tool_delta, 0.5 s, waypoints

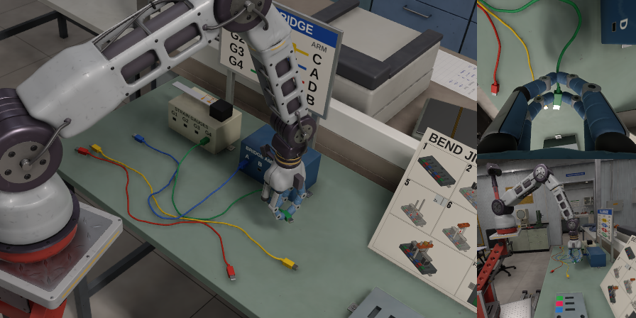R 168 1055 1082, 0 100 1, 81 0 59, 0, tips 18 -4 147, 18 6 147, -18 14 146, -18 -10 145. Base. Camera 1141, 4 64 77, 100 -6 0

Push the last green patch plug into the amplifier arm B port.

R556492469501500430500t500532479i500458467m500459473r500538474 B500500500
